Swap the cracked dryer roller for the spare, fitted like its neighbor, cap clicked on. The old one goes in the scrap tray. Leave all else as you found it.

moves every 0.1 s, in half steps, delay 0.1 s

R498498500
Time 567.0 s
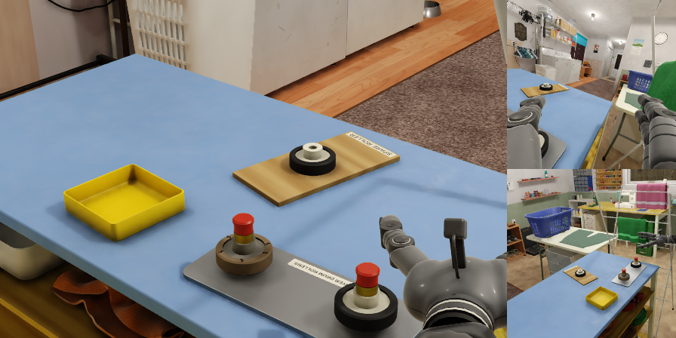C528 R557626441530507595595487471152t500408677i515590678m485590678e475602267

R498498500 B500503500
B500509500
B499518500
B498528500
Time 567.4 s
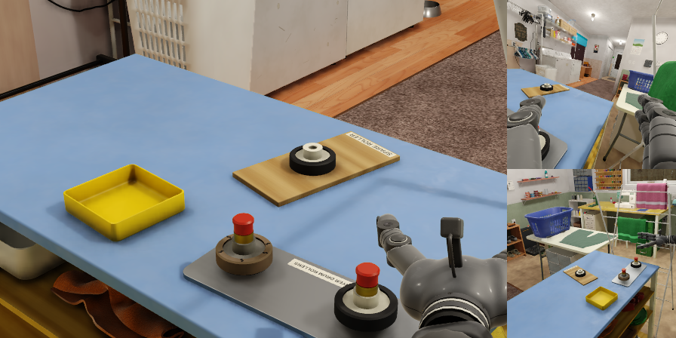C528 R556626442530507595595487471152t500408677i515590678m485590678e474602268

B498538500
B498546500
B498553499
B498559499
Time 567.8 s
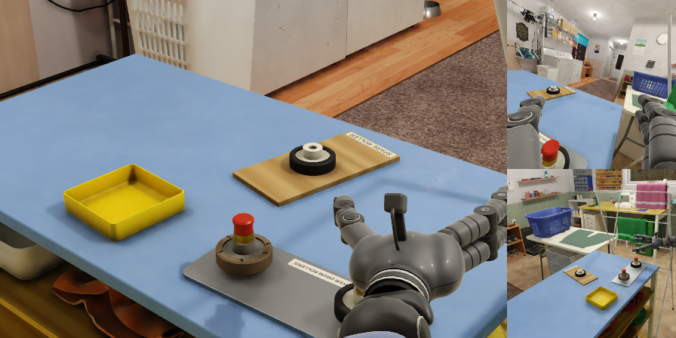C528 R543626455530507595595487471152t500408677i515590678m485590678e463602279

B497564500
B497568500
B497570500
B497571499
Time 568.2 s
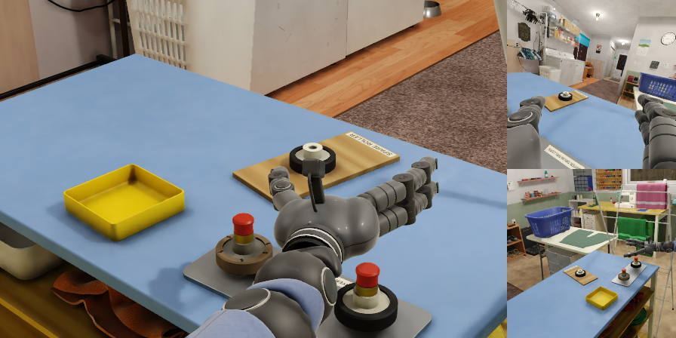C528 R524626474530507595595487471152t500408677i515590678m485590678e445602297

B497572499
B497570500
B497568500
B497563500
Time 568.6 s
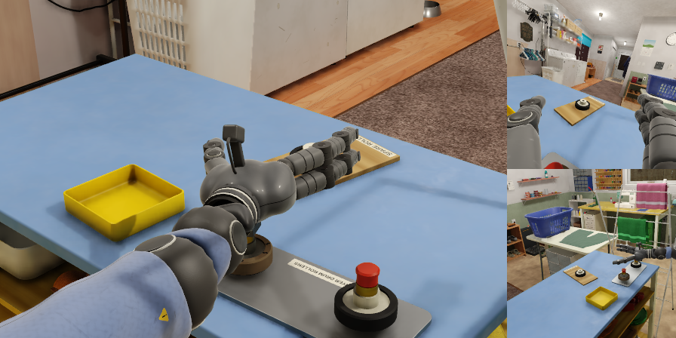C528 R504626495530507595595487471152t500408677i515590678m485590678e424602318

B497558499
B497552500
B498544500
B498536500
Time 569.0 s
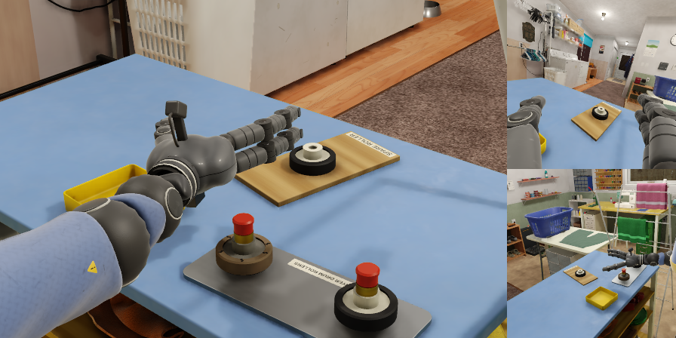C528 R487626511530507595595487471152t500408677i515590678m485590678e406602335

B499527500
B499517500
B500508500
hold
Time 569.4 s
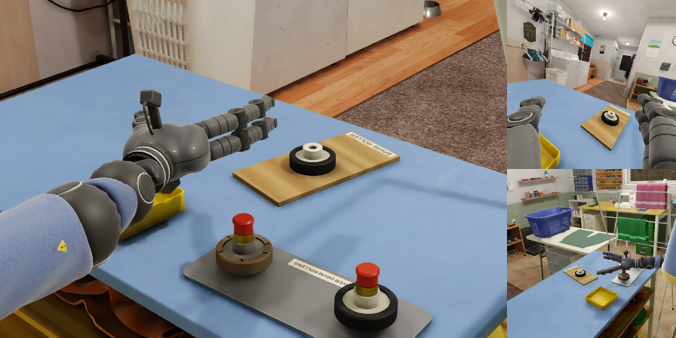C528 R480626519530507595595487471152t500408677i515590678m485590678e398602344

hold
hold
hold
R498496498494496497500t500503500i500497500m500497500
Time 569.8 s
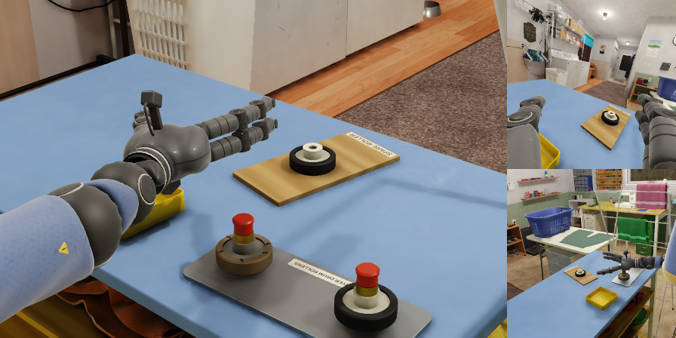C528 R480626518530507595595487471152t500408677i515590678m485590678e398602344

R503496490488494496500t500512500i500489500m500489500
R510494481480490495500i500489500m500489500
R511494477474486495500t500510499i500489499m500489499
R515490474469482492500t500508499i500490499m500490499
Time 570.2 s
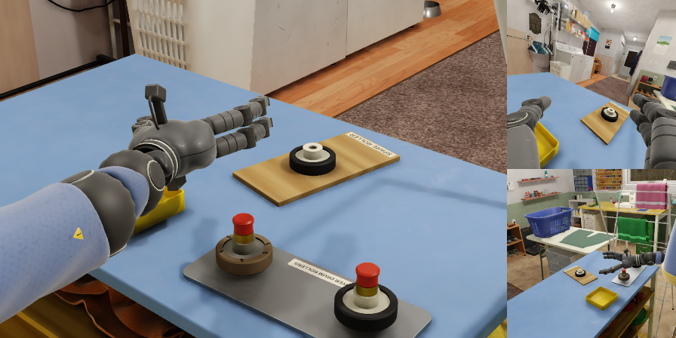C528 R482626516526516595596482477137t500419677i515579679m485579679e404599341

R515492474467480492500t500507500i500489500m500489500
R513492475467480494500t500506500i500488500m500488500
R511494475467480494500t500506500i500488500m500488500
R513494475465480491500t500507500i500488500m500488500
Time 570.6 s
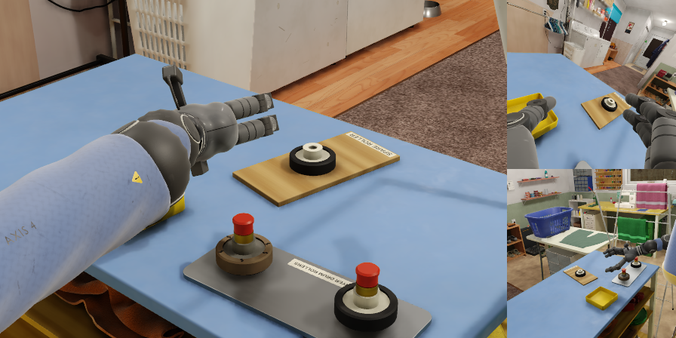C528 R485626510514537592596474495116t500428677i515566678m485566678e423588334

R513494475465480491500t500508500i500488500m500488500
R513494475465480493500t500508500i500488500m500488500
R513494475465480493500t500509500i500488500m500488500
R513496477465480491500t500509500i500488500m500488500
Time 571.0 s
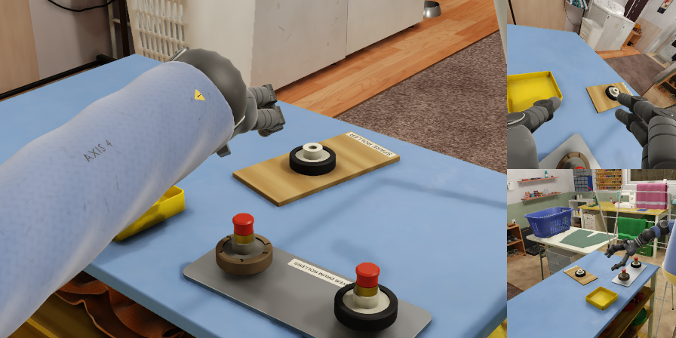C528 R488626505505558582594469516092t500437677i515552678m485552678e443576332

R513496479465480491500t500510500i500488500m500488500
R511496479465480493500t500509500i500488500m500488500
R511496477465480493500t500510500i500495500m500495500
R513500475465480493500t500512500i500495500m500495500
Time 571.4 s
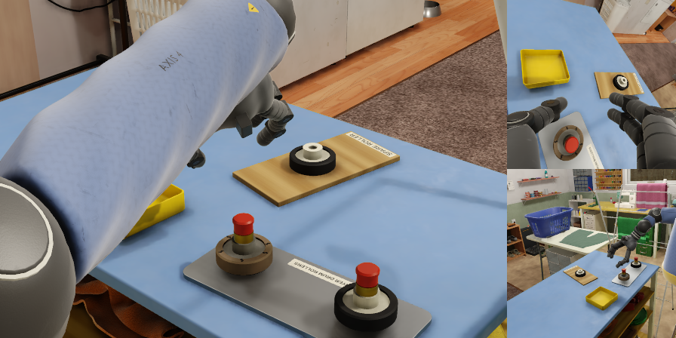C528 R491626499499576566589470536068t500448677i515538678m485538678e460566338

R515500474465480493500t500512500i500496500m500496500
R514502472465480493500t500512500
R513502473465480493500t500504499i500495499m500495499
R513504473465480493500t500503500i500499500m500499500
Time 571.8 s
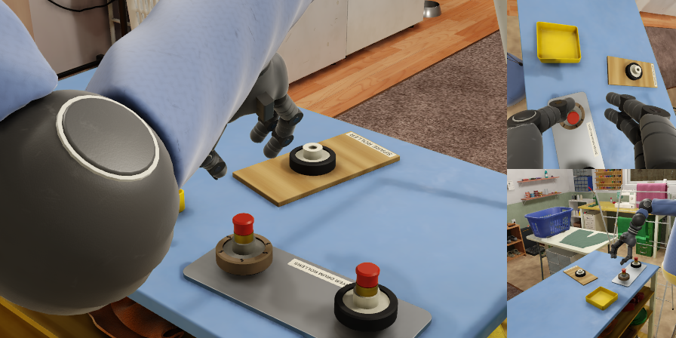C528 R495627493496589545581476554050t500462677i515534678m485534678e473559348

R513504477465480493500t500504499i500497499m500497499
R508504481470484494500t500510498i500494499m500494499e549472561
R506504487474486495500t500501500i500499500m500499500e555450545
R504502486478488495500t500499501i500503501m500503501e558434538
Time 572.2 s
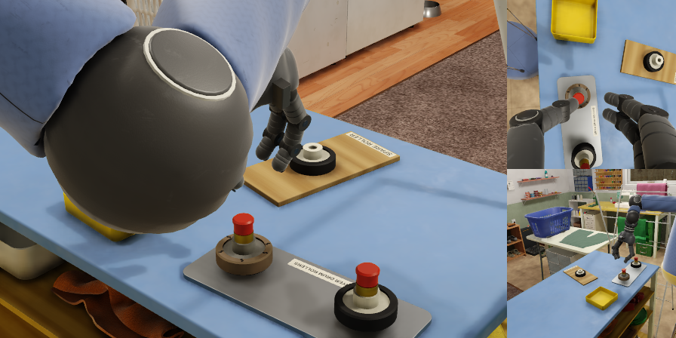C528 R498629487496597525572485568039t500468675i515529677m485529677e483555360

R506502487480490495500e558426538
R504504486480490495500e553428539
R504504486480488497500e549432543
R504502486480490497500e543438544
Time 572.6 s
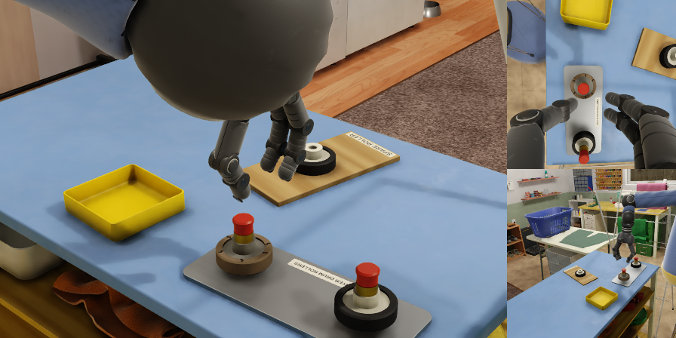C528 R500631484499599510566493575046t500465677i515533678m485533678e494540368

R505502489482492496500e535446539
R503500492488494496500e524460529
R499498496494496499500
hold
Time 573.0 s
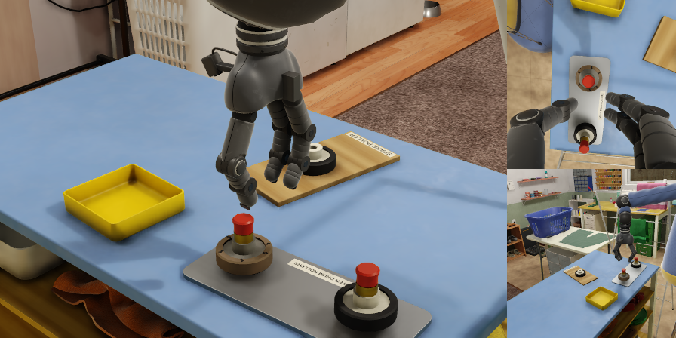C528 R501632481501600500562500579046t500465677i515533678m485533678e502529376

hold
hold
hold
hold
R496494503
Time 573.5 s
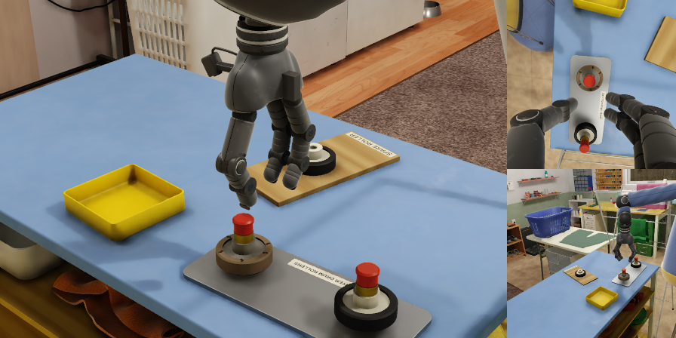C528 R501632481500600500561500579046t500465677i515533678m485533678e502529377

hold
hold
hold
R481506506i500499500m500499500e505490505
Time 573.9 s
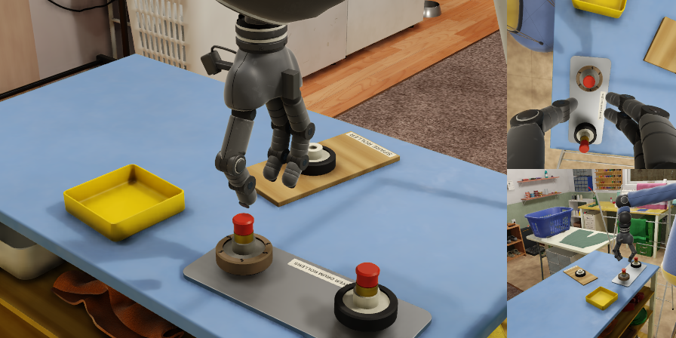C528 R501631482500600500561500579046t500465677i515533678m485533678e502529377

R466518510t500505499i500496499m500496499e509484509
R460530513t500504500i500496500m500496500e512480518
R462540511t500505499i500496499m500496499e513478524
R475546507t500511497i500492498m500492498e510484517
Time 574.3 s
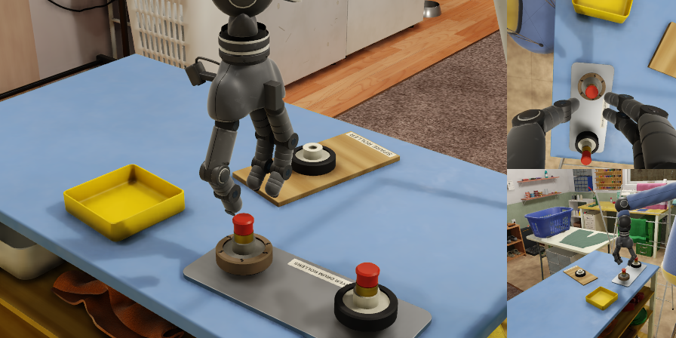C528 R495636484500600500561500579039t500469676i515530678m485530678e504526380

R490548501t500500501i500499500m500499500e501502508
R498544498t500498501i500501501m500501501e496514501
R498538500e494516499
R496522499
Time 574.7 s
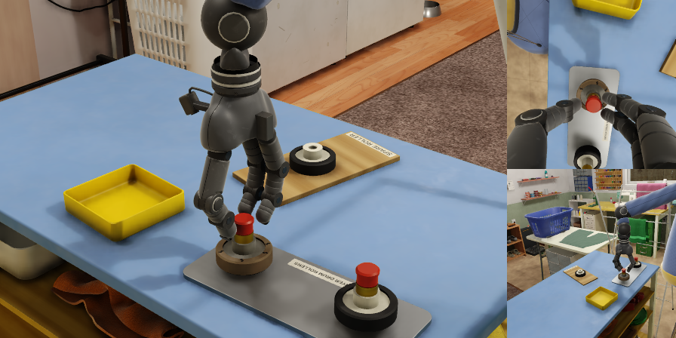C528 R493647484500600499561500579035t500471676i515528678m485528678e505525383

Rt500499500
hold
hold
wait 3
R498496500
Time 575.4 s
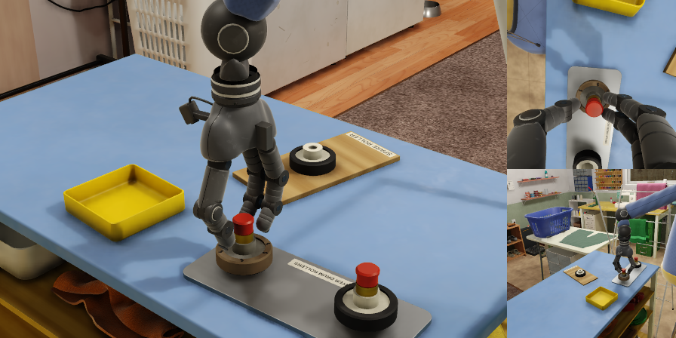C528 R493649484500600500561500579037t500469677i515529678m485529678e504527384

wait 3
R498498500t500505500i500495500m500495500
hold
Rt500505500i500495500m500495500
Rt500505500i500495500m500495500
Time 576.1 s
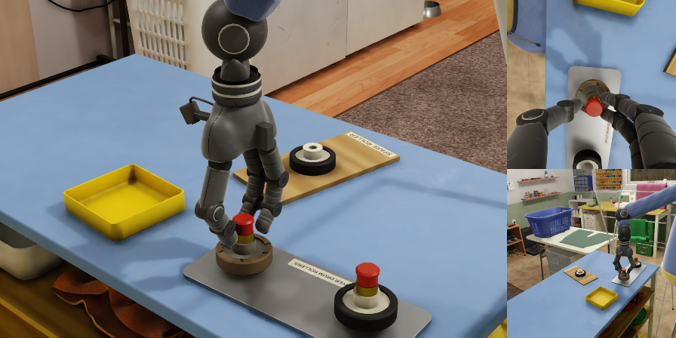C528 R493649484500600500561500579029t500473676i515525678m485525678e504527383

Rt500505500i500495500m500495500
Rt500505500i500495500m500495500
Rt500505500i500495500m500495500
Rt500505500i500499500m500495500
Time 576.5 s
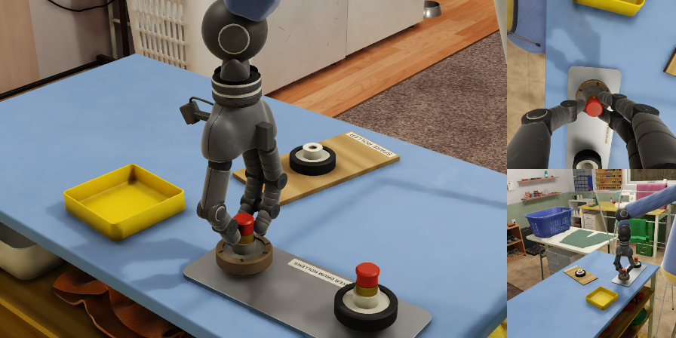C528 R493649484500600500561500579019t500479676i515520678m485520678e504527383

Rt500505500m500499500
Rt500507498i500493498m500494498
Rt500512495i500488496m500490496
Rt500513493i500486495m500488495
R496496501t500515493i500486495m500487495
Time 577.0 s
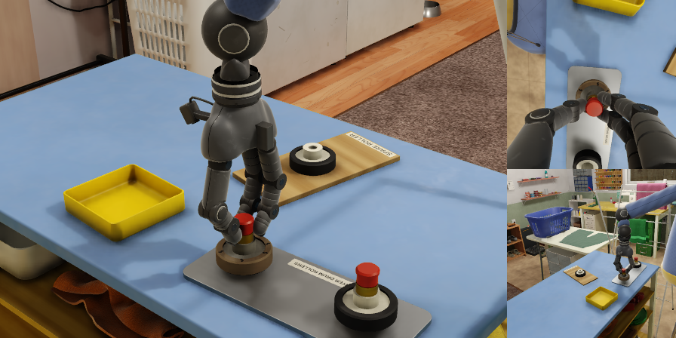C528 R493649484500600500561500579014t500482677i515519678m485518678e504527383

R496492501t500514494
R496488501t500515494i500486495m500487496
R496484501t500517493i500485495m500485495
Rt500516493i500486495m500487495
Rt500514495i500487496m500489496
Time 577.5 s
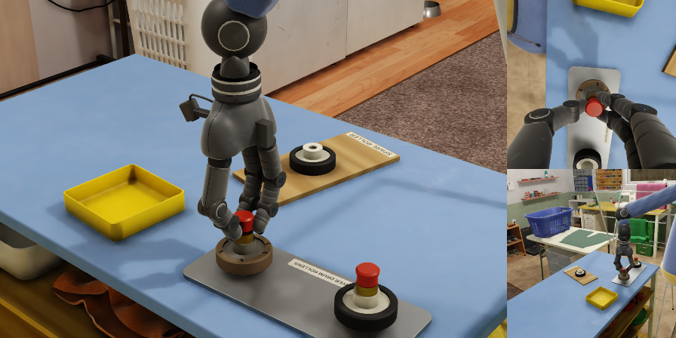C528 R493647484500600500561500579012t500483676i515518678m485517678e505526383

Rt500515494i500486495m500488495
R498496500t500517493i500485495m500486495
Rt500520491i500483493m500485494
R496500499t500510496i500491497m500492497
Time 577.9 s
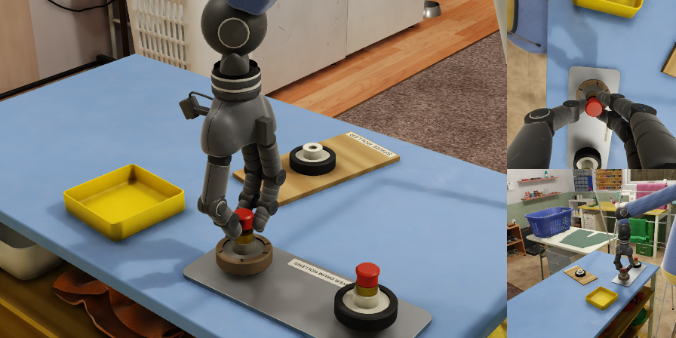C528 R493647484500600500561500579012t500482676i515518678m485517678e505526383

R496504499t500499500i500499500m500501500
R496506499t500498500i500502500m500502500
Rt500497500i500503500m500503500
R498492500t500497500i500504500m500503500
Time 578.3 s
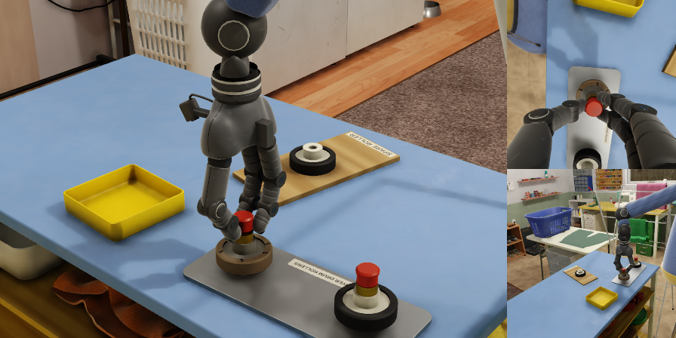C528 R493648484500600500561500579016t500481676i515519679m485518678e504527383

R498482502t500495500i500505500m500506500
R498480502t500495500i500505499
R496488499i500502499
Rm500501500
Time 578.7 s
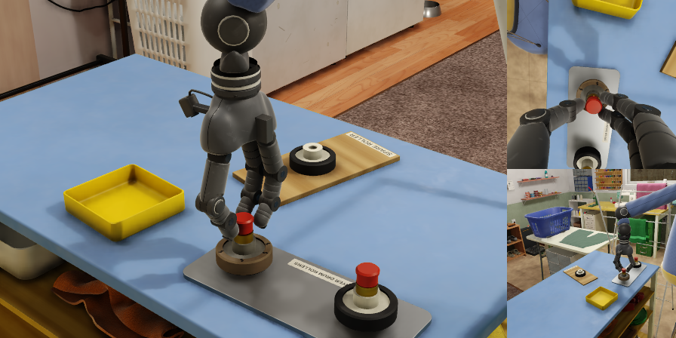C528 R493646484500600500561500579025t500476676i515524678m485524678e505526383

hold
hold
Rt500504500i500496500m500495500
hold
Rt500504500i500496500m500495500
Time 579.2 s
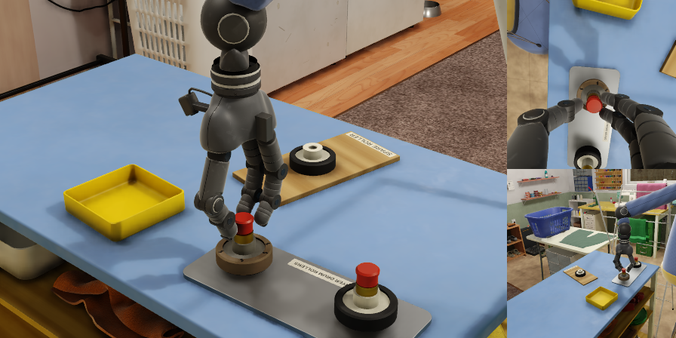C528 R493646484500600500561500579027t500475676i515524678m485524678e505526383

Rt500504500i500501500m500500499
Rt500504500i500501500
Rt500501500i500498500m500497499
Rt500503499i500494499m500493499
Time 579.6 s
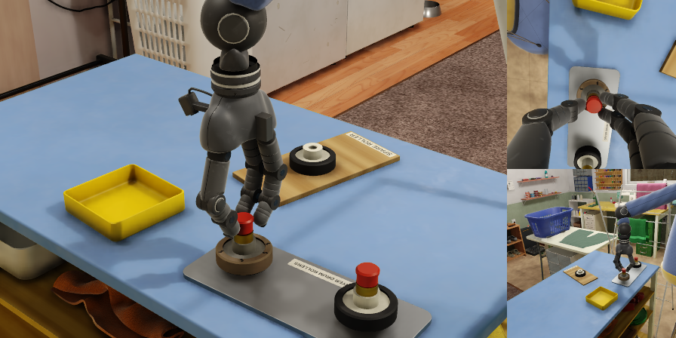C528 R493646484500600500561500579021t500480677i515523678m485523678e505526383

Rt500507497i500491498m500490498
R498488502t500508496i500492497
R498474500t500509496i500492497m500491497e507480495
R507464511t500509497e515462510
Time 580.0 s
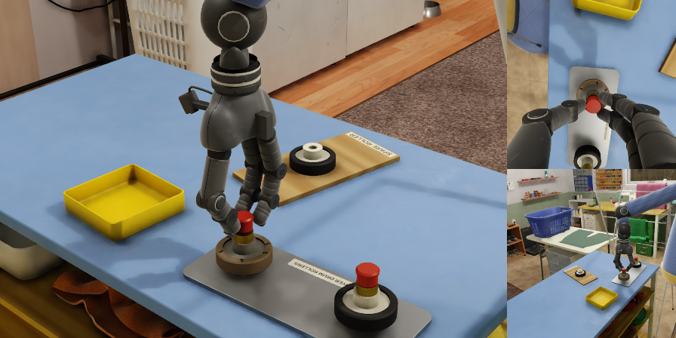C528 R493644484500600500561500579018t500480676i515520678m485520678e505525383

R524464531t500507498i500494499m500492498e517466526
R541472556i500495499m500493498e516478550
R553486571t500506498m500494499e519470571
R561498578e516474579
